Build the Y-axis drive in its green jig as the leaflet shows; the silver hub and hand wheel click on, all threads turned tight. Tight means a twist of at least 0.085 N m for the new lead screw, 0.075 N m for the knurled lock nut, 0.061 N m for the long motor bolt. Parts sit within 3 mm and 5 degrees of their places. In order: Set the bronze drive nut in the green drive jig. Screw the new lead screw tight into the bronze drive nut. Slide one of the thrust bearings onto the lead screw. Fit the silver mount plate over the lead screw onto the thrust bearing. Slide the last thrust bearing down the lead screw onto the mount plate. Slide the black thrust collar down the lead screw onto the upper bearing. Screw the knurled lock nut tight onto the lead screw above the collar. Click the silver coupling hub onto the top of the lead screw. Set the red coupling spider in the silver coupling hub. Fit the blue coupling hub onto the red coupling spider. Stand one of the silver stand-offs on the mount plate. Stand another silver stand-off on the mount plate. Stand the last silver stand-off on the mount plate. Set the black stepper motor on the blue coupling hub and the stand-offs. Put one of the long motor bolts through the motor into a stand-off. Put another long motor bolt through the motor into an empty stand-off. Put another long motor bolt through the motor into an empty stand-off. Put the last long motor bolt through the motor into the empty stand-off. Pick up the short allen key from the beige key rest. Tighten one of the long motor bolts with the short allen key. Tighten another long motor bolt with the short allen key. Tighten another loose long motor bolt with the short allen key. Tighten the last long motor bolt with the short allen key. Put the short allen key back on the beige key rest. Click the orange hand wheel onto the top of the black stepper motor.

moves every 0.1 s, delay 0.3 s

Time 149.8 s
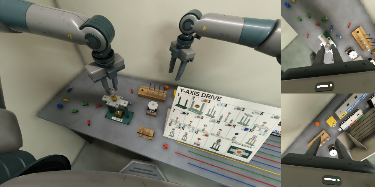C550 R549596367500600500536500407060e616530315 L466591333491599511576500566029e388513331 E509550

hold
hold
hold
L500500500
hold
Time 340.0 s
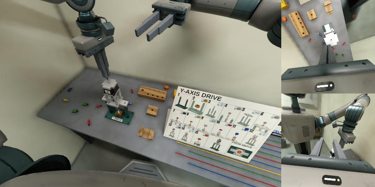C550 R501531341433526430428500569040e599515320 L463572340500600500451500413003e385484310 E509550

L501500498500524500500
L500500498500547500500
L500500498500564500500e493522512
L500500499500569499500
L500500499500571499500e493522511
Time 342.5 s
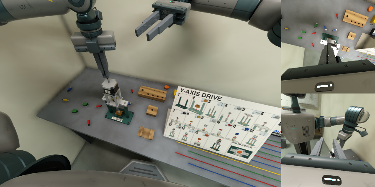C550 R501530341433526430428500569040e599515320 L462573340500600500600500503003e379515325 E509550

L501492499500498501500
L500492499500482501500
L500492499501465500500e501488496
L500494498501453500500e500488495
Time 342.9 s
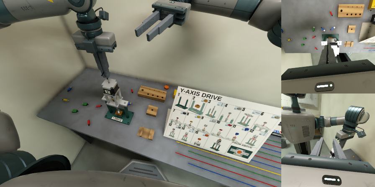C550 R501531341433526430428500569040e599515320 L463573340500600500599500483003e380516326 E509550

L500498498500448500500e500488495
L500500499500447500500
L500500499500449500500
L500501498500457500500
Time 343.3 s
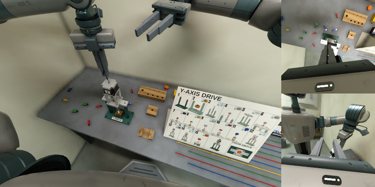C550 R501531341433526430428500569040e599515320 L462571340500600500600500508003e380513324 E509550

L501501498500468500500e501494498
L501501498500481500500
L501502499
L501503499
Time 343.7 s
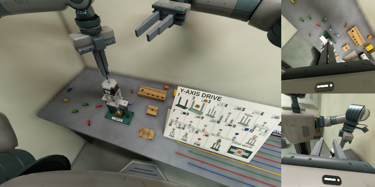C550 R501531341433526430428500569040e599515320 L462571340500600500573500568003e379510323 E509550

L501503499
L501502499
hold
hold
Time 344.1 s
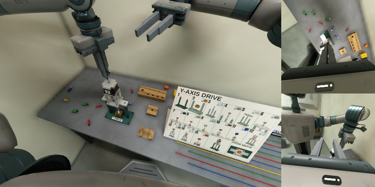C550 R501531341433526430428500569040e599515320 L462572340500600500560500580003e379509322 E509550

L501500499501523500500
L501500499500546500500e501511506
L501500499500563500500
L501500499500569500500e502515507
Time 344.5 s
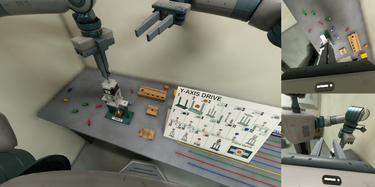C550 R501531341433526430428500569040e599515320 L462573340500600500560500580003e379509323 E509550

L501500499500570500500
L501500498500568500500e502514507
L501500498500556500500
L501500499500542500500
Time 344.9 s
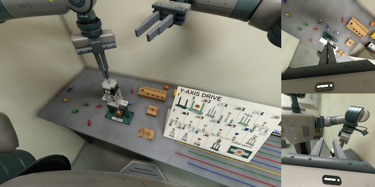C550 R501531341433526430428500569040e599515320 L462573340500600500596500529003e379513324 E509550

L501500499500524500500
L501500499500512500500
hold
hold
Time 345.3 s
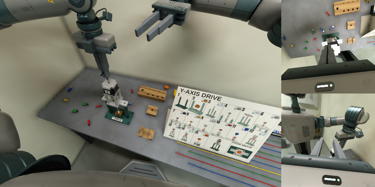C550 R501531341433526430428500569040e599515320 L462573340500600500593500463003e380517326 E509550

hold
L501500499500493500500
L501500499500486500500
L501499499500486500500
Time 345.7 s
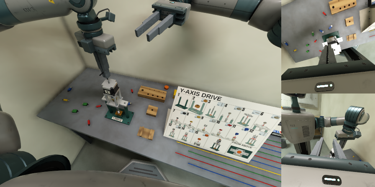C550 R501531341433526430428500569040e599515320 L463573340500600500589500454003e380518327 E509550

hold
L500497498
L500496498
hold
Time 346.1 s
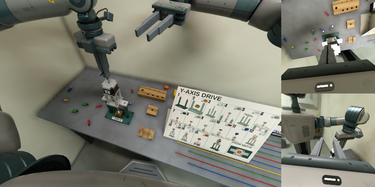C550 R501531341433526430428500569040e599515320 L463573340500600500594500465003e380517326 E509550

hold
L501498499
hold
hold
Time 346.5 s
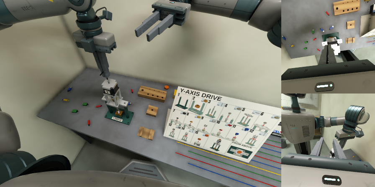C550 R501531341433526430428500569040e599515320 L463572340500600500594500466003e380517326 E509550

hold
R502502501503500498520 L501490498e503493499
R503505505506500494500 L501480498e503487497
R505510511513500488500 L501463499
R507515517518500483500 L501452498500499500500
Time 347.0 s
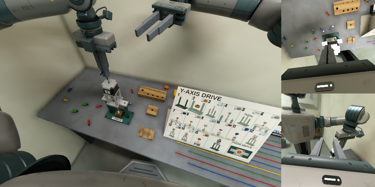C550 R501531341433526430428500569040e599515320 L463572340500600500594500467003e380517326 E509550

R509518521522500480500 L501454498500495500500
R510519524523500478500 L502464497500487500500
R511519525524500477500 L504472497500470501500e507478494
R512518526524500477500 L505474497500453501500e507473491
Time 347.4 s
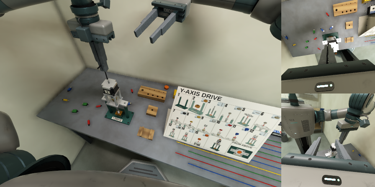C550 R503534344437542434428500569060e595509319 L463562340500600500594500467003e381511324 E509550

R512517526525500477500 L507474497501440500500e508470489
R513516527525500477500 L509475496501434500500e509469488
R514516527525500477500 L514480494501432500500e512469489
R514515528525500477500 L518488492500431500500e515470490
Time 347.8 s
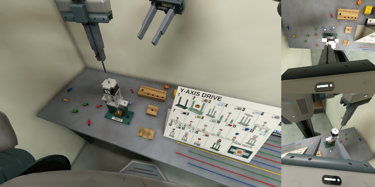C550 R506541353453572450428500569060e587498317 L464551340500600499600500497003e383503322 E509550

R514514528524500478500 L519499492500431500500e515474491
R513512527523500479500 L518509492500432500500e513478492
R511509521519501483500 L514516494501435500500e510483493
R508506515514500487500 L510519495501441500500e507487494
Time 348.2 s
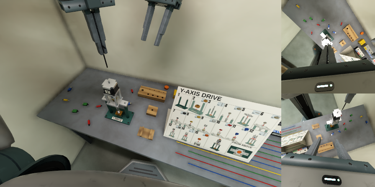C550 R510547363476594474428500569060e579487313 L467544339500600500572500569003e387492318 E509550

L507520496500457499500e505493497
R503501503 L505522497500474499500
L503533499500488500500
L502544499
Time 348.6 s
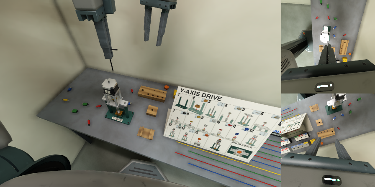C550 R514550371495600495428500569060e572480308 L472548337499600500511500599003e391484315 E509550

L501544499
L501534498
L500520498
L501510498e500504503
